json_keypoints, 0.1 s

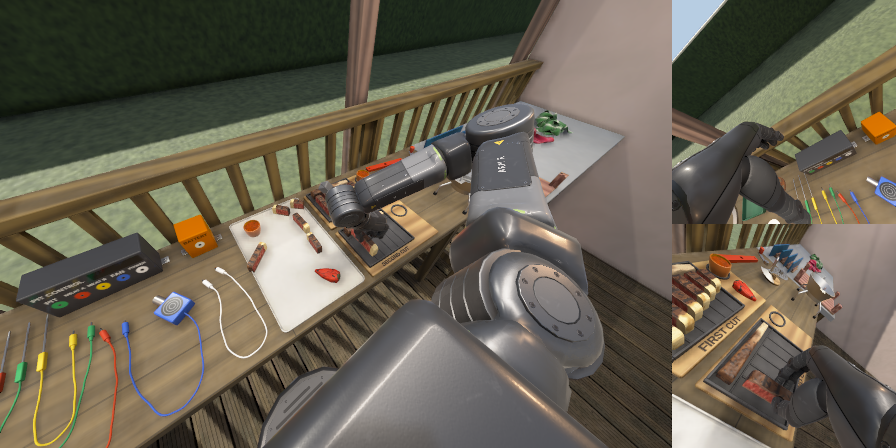R 318 -401 87, 0 0 -100, -10 -100 0, 14, tips 15 32 124, 24 61 126, 7 61 125, -10 43 56, -22 42 51. L 559 233 441, 0 0 -100, -100 0 0, 96, tips 15 12 123, 21 -106 124, 4 -106 125, -13 -107 122, -28 -104 102. Base. Head -41 47. Camera 73 -53 615, 48 -45 -75, -65 -76 3
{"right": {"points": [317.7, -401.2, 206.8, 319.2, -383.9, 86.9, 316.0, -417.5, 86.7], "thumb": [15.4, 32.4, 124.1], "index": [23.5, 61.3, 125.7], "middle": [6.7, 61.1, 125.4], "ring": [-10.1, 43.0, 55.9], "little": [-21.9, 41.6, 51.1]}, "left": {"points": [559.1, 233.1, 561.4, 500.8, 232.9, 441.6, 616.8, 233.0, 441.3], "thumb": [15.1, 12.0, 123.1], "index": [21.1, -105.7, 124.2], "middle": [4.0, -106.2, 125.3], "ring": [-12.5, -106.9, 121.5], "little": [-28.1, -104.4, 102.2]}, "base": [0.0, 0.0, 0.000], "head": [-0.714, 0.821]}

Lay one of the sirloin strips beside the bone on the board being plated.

{"right": {"points": [316.9, -400.4, 191.7, 318.5, -390.5, 71.7, 316.4, -410.4, 71.7], "thumb": [16.1, 40.5, 121.8], "index": [22.8, 56.6, 124.4], "middle": [6.4, 56.6, 123.5], "ring": [-10.2, 43.2, 55.7], "little": [-21.5, 41.6, 51.2]}, "left": {"points": [559.3, 233.5, 561.3, 500.9, 233.3, 441.5, 616.9, 233.3, 441.2]}, "base": [-0.1, -0.3, 0.000], "head": [-0.712, 0.821]}
